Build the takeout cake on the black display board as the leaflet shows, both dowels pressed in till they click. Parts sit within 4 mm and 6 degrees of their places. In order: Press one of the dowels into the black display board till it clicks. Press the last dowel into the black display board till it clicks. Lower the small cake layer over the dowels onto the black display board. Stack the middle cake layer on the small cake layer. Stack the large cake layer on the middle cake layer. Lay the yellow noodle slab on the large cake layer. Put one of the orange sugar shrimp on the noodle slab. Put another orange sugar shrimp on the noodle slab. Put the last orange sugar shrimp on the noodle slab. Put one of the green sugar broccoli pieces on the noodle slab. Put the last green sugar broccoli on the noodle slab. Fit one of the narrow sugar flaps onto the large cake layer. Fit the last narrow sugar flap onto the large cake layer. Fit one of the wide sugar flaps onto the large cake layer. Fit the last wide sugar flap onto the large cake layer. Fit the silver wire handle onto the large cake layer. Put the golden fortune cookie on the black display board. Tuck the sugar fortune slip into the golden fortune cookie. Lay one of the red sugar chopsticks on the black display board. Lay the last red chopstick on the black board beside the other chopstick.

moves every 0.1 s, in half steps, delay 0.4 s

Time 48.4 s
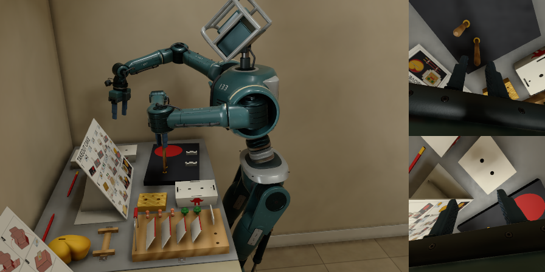C522 R399649677486599498545508589060e472583715 L454667634501600502573500432030e466610560

R455530493479564515500 L493470394497502500500
R455530493476564515500 L493478391
R456528494475564513500 L495482390
R456530494472562513500 L495486390
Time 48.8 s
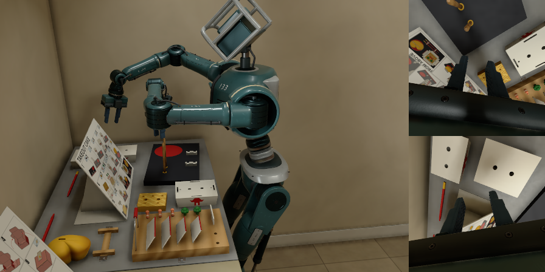C522 R389656676473596496580524554040e468585712 L453652621501600502573501432030e465602549

R456532494470562514500 L495490390
R456532494469562513500 L493494391498500501500
R458532493466560512500 L493500391
R458532493465558514500 L492504390
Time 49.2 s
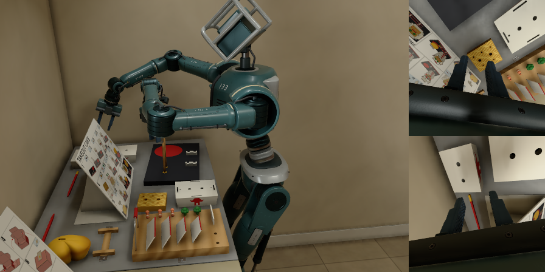C522 R379662674462592495592539505040e465590710 L452647597501600501572500431030e470600527

R459532495463558512500 L493510391
R459532495461558512500 L495520403
R461534496459556513500e487528477 L495530419
R461536496458554512500e485530473 L497532446
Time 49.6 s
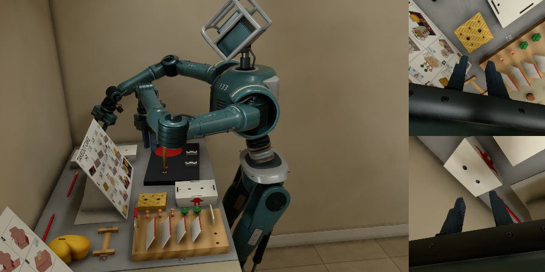C522 R370670673450586494578542455040e462596706 L451646573500600501572500431030e480601507

R459540495456552510500e485538466 L497528471
R459548495459546510500 L498516488
R462554495464540509500
R472550497474526506500
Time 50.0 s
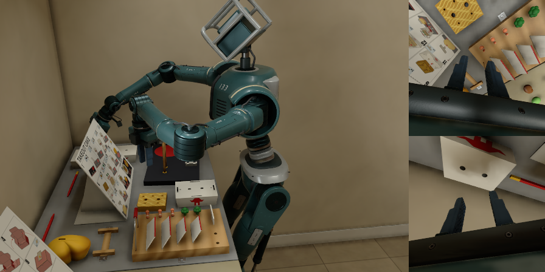C522 R361677672439579493547528416040e459602701 L450651553500600500572500431030e492604493

R483536498487514503500
R493518501
hold
hold
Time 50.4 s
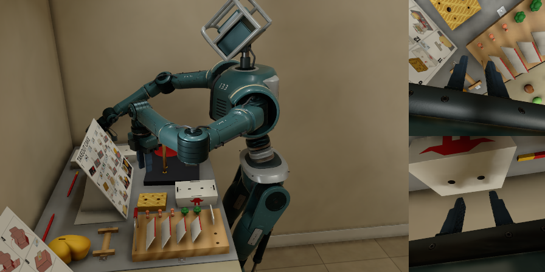C522 R353688671431572491516503401040e456613693 L450654550501600500572500431030e495605491

L500500500
R501502502
R502504509
R504506515498502501500
R504508517
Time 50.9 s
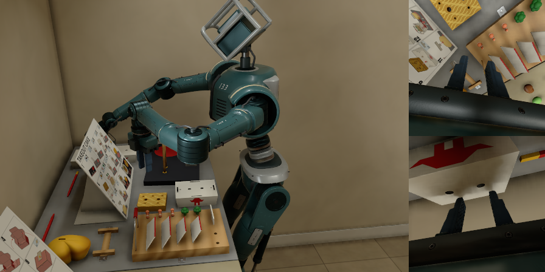C522 R351691671430571492512500401040e455619689 L450654550500600500572500431030e495605491

R504506515
R504504507501500502500
hold
R500504500
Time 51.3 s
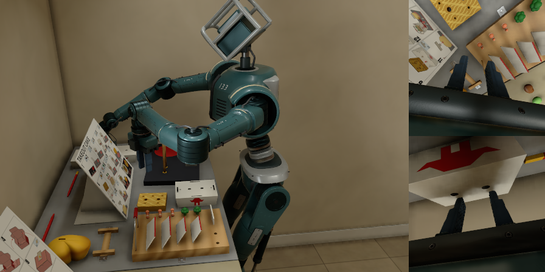C522 R352692673430571492511500401040e456619690 L449654550500600500572500431030e495605491

R500508500
R500510500
R499508498
hold
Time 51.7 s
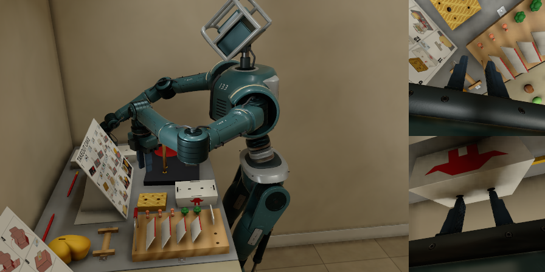C522 R352693674429570492511500401040e456619691 L450654550500600500572500431030e495605491

hold
hold
hold
hold
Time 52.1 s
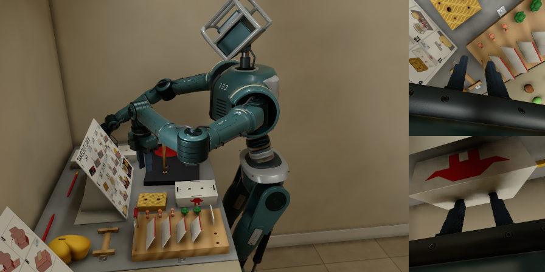C522 R352695674429570492511500401040e456620690 L450654550500600500572500431030e495605491

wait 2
R499502498500500500497
hold
R500502500499500498497
hold
R502502499
hold
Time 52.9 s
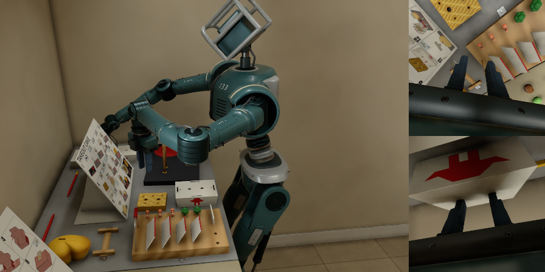C522 R352695674429570493511501401037e456621690 L450654550500600500572500431030e495605491

hold
R502480499
R502458499
R498426501500500500497
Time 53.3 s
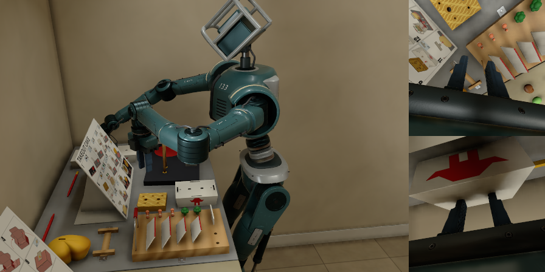C522 R352695674430571492511500401036e456621690 L450654550500600500572500431030e495605491

R503412500503498497500
R502404496505496496500
R503406495505494493500
R505406493504492492500
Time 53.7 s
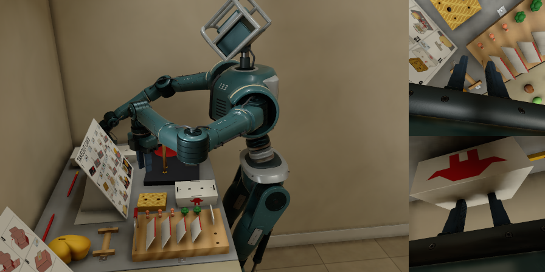C522 R352689674430571492511500401036e456617692 L449654550501600500572499431030e495605491

R506408492505492491500
R509408492507492489500
R514408489507490489500
R517408486507490489500
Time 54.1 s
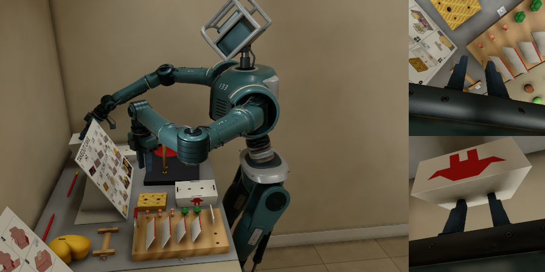C522 R353670673434574492514503401035e457605698 L449654550501600500572499431030e495605491

R520410486508492488500
R524412485507490486500e504454489
R530412483505490488500e505452491
R536416481505492488500e509452492
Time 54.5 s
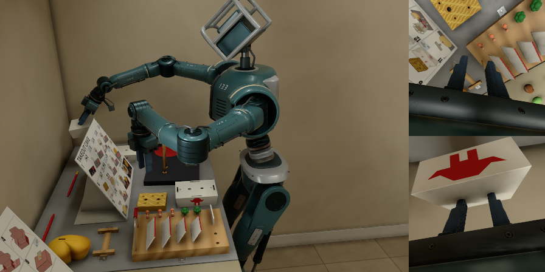C522 R356651671441580492521506402035e458595700 L449654550501600500572499431030e495605491

R542420478507492486500
R551426476507490486500
R558430473506490485500
R565440472506490485500
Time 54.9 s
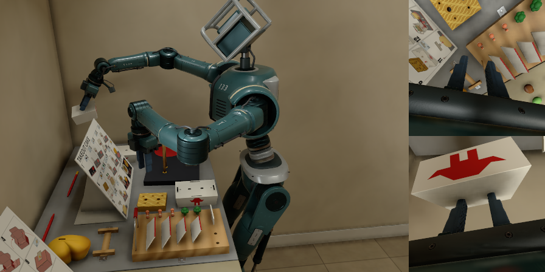C522 R362632668450586492528508404035e460585698 L449654550501600500572499431030e495605491

R573452468506490485500
R580468468506492485500
R584482464506492485500
R586500465504492483500
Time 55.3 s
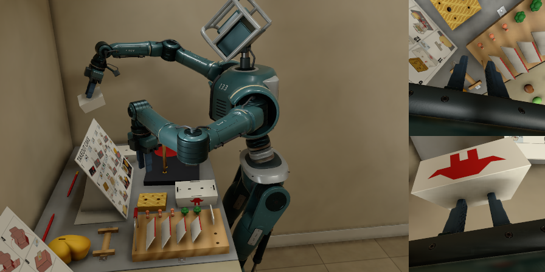C522 R373617663460592494536509407035e462576697 L449654550501600500572499431030e495605491

R584516467504492483500
R580532468504492483500e512492511
R573546468504492483500
R565558472504492483500
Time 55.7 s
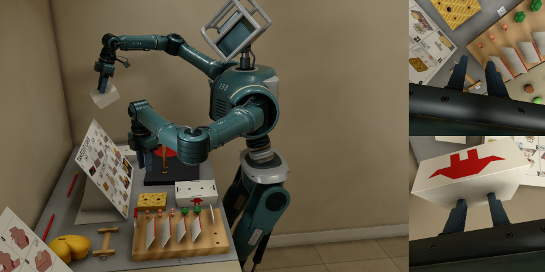C522 R391612655471596495543509410035e467570700 L449654550501600500572499431030e495605491

R558566476503492485500
R549574480503494485500
R541578484503494485500
R533580486503494487500
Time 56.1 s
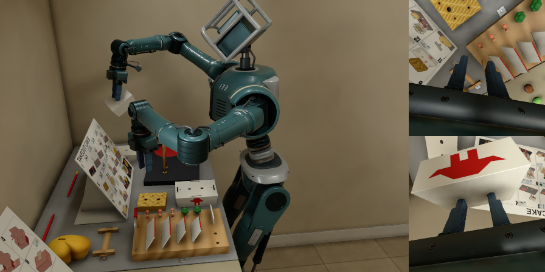C522 R407620648483599497549506413035e469569703 L450654550500600500572500431030e495605492

R525584490502496490500e484526493
R518582490501498492500e484524490
R511576494501498494500
R506560498500498497500
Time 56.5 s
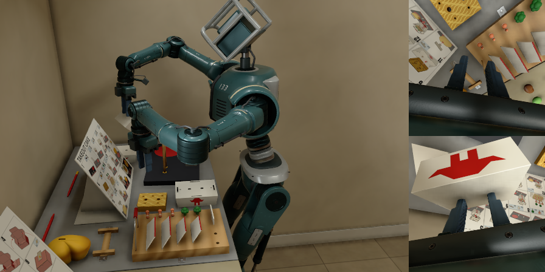C522 R417637644494600499554502416035e467574704 L449654550500600500572500431030e495605491

R504538499
R502516499
hold
hold
